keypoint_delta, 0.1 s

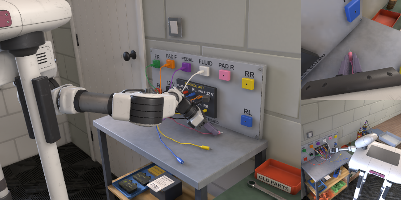R 220 557 1110, 70 71 0, 0 0 -100, 12. Camera 572, -2 34 94, 100 7 0

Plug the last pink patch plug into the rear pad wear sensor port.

R500501501500500489500500512
